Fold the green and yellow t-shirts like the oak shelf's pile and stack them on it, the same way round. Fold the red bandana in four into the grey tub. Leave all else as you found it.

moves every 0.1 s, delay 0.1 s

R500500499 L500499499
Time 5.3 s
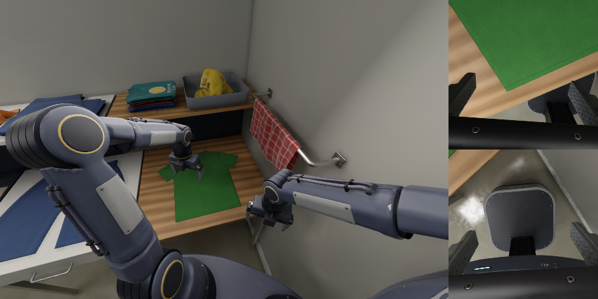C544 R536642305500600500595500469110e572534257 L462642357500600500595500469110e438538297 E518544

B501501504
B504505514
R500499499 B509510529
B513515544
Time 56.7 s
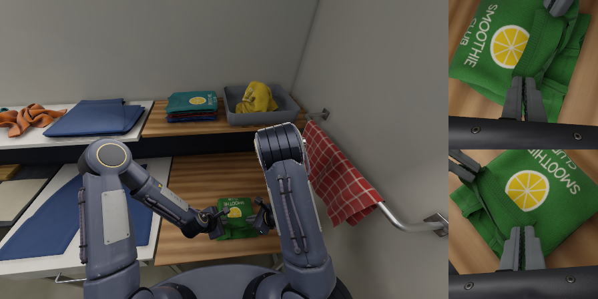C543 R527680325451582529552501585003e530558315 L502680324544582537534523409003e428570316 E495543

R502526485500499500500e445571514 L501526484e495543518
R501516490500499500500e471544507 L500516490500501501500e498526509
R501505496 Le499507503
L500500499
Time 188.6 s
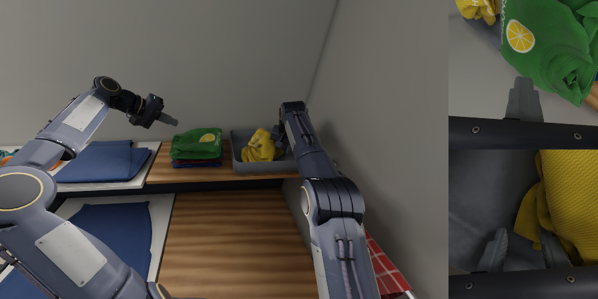C536 R566605397515593535412496548037e553565300 L455568391567562540433574497000e412553292 E517536

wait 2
R501500499
hold
R500500499
hold
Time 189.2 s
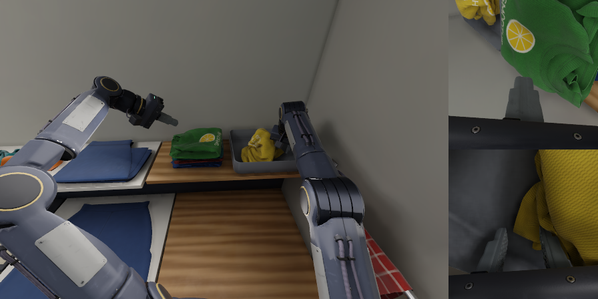C536 R566605398515593535412496548037e553566300 L455568391567562540433574497000e412553292 E517536

hold
hold
R502500498
R502501499
R502502499
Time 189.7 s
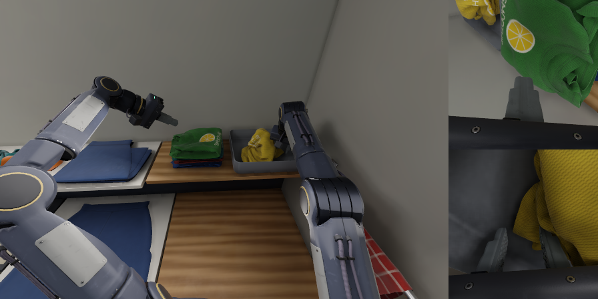C536 R566605398515593535412496548037e553566300 L455568391567562540433574497000e412553292 E517536

R501502499
R501502498
R501502498
R501502498
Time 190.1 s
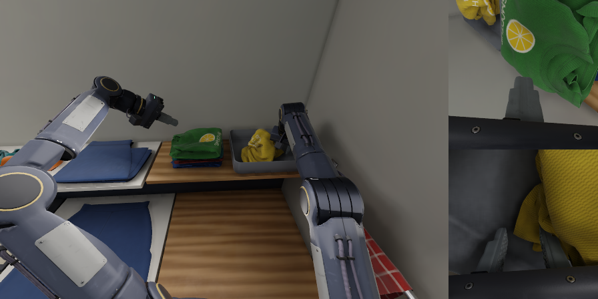C536 R566606398515593535412496548037e553566300 L455568391567562540433574497000e412553292 E517536

R501502498
R501502498
R501502498
hold
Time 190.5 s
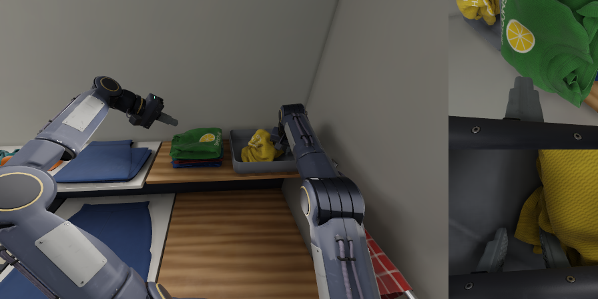C536 R566607398515593535412496548037e553565300 L455568391567562540433574497000e412553292 E517536

R500501498
hold
R501502498
hold
R501502499500500500495
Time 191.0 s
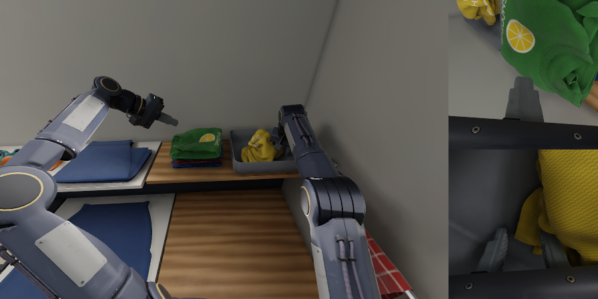C536 R566607398515592535412496548037e553565300 L455568391567562540433574497000e412553292 E517536

R500502499
R500502499499500500490
R499502499
R500502499500500500496
R499502499
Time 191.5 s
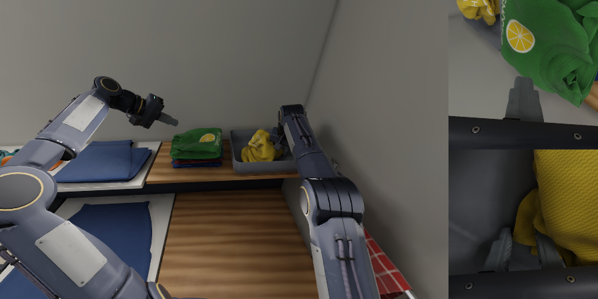C536 R566607398514593535412496548027e553566300 L455568391567562540433574497000e412553292 E517536

R499502499500500500495
R499502500
R499503500499500500496
hold
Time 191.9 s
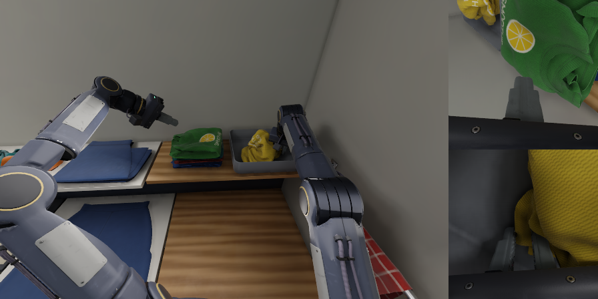C536 R565607399514592535412495548018e553566300 L455568391567562540433574497000e412553292 E517536

R499502499499500500495
R499502500
R499503500500500500497
R498503499
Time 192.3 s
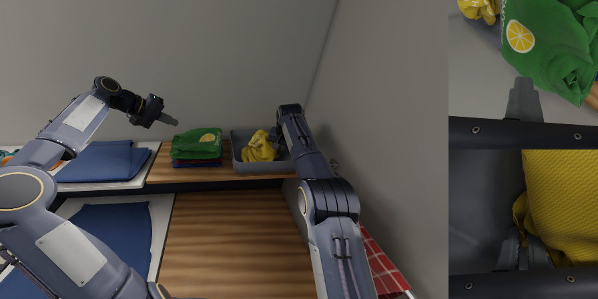C536 R564607399514593535412495548008e553567301 L455568391567562540433574497000e412553292 E517536

R499503499
R499503500
R499503500
R499502499
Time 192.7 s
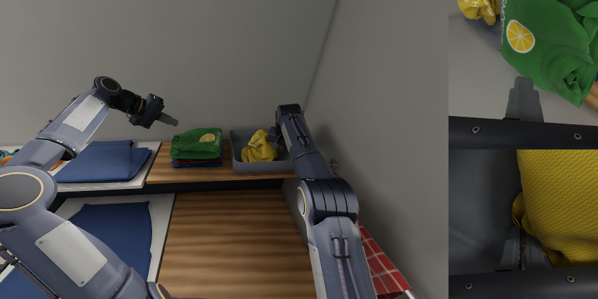C536 R563607399514592535412495547004e552568302 L455568391567562540433574497000e412553292 E517536

hold
hold
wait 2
R494486497504500501500
R489469496508500502500
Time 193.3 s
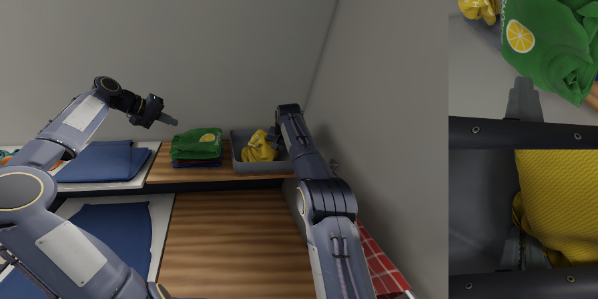C536 R563607400514593535412495548004e552568302 L455568391567562540433574497000e412553292 E517536

R487457494511500502500
R488457493511500503500
R488457493511500503500
R489458493511500504500
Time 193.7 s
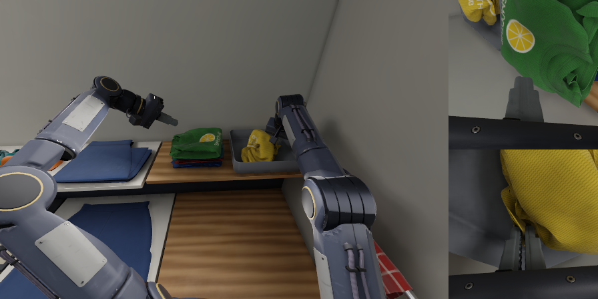C536 R559595398512588545412488547004e551558293 L455568391567562540433574497000e412553292 E517536

R489460493512502506500
R490461492512503507500
R490461492511503508500
R491461491511503509500
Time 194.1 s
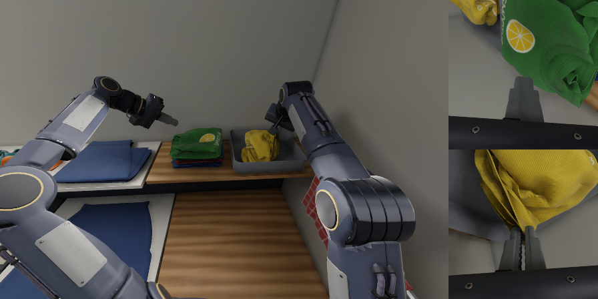C536 R554578396507580559414474545004e551550284 L455568391567562540433574497000e412553292 E517536

R491462491511504509500
R491461491512504509500e497487479
R491461491512504509500
R491461490512504509500
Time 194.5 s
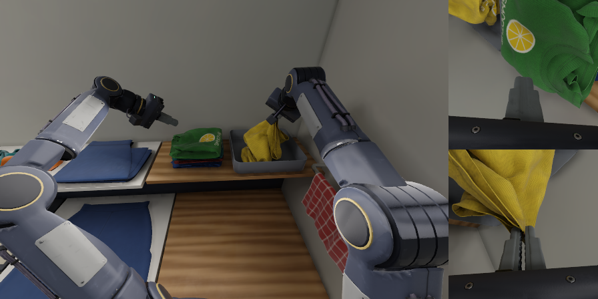C536 R549560393501569572422455543004e551544275 L455568391567562540433574497000e412553292 E517536

R493461490512504508500
R494461489512503508500
R494459489512503508500
R495458488511503508500
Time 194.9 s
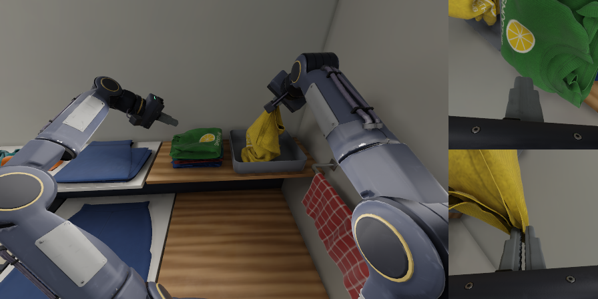C536 R546547390498557582429441539004e551540267 L455568391567562540433574497000e412553292 E517536

R495454488510503508500
R495448487511503508500
R496445486511502508500
R496445485511502507500
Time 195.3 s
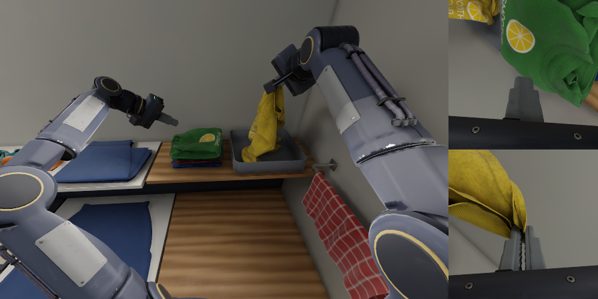C536 R543525385496542591440426531004e551538262 L455568392567562540433574497000e412553292 E517536

R497449484511502507500
R496453483511503508500
R497460481511503508500
R498471480510502507500
